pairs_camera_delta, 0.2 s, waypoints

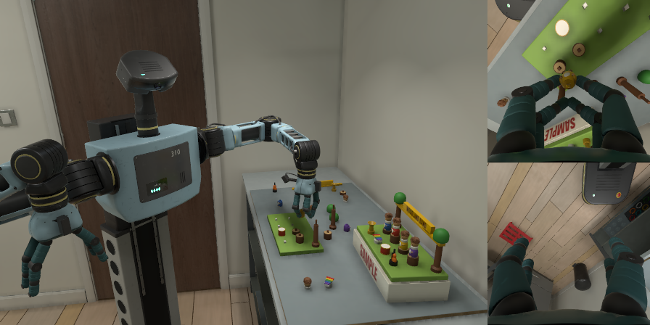R -349 207 660, 4 95 31, 65 -26 71, 112, tips 19 -66 131, 19 66 131, -19 66 131, -19 -66 131. L 213 173 1140, 5 95 30, 59 -27 76, 16, tips 18 16 130, 19 -16 131, -19 -6 127, -19 5 127. Base. Camera 652, -5 -95 -30

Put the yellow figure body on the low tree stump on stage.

R: position x=+0 y=+0 z=+0 rotation rx=-0.1 ry=+0.0 rz=+0.0 thumb thumb_x=+0 thumb_y=+0 thumb_z=+0 index index_x=+0 index_y=+0 index_z=+0 middle middle_x=+0 middle_y=+0 middle_z=+0 ring ring_x=+0 ring_y=+0 ring_z=+0 | L: position x=-7 y=+31 z=+49 rotation rx=-0.5 ry=-19.2 rz=-5.8 grip=-15 thumb thumb_x=+0 thumb_y=-13 thumb_z=-5 index index_x=+0 index_y=+22 index_z=-10 middle middle_x=+0 middle_y=+10 middle_z=-6 ring ring_x=+0 ring_y=-10 ring_z=-6 | base forward=+0 left=+0 turn_left=+0.0
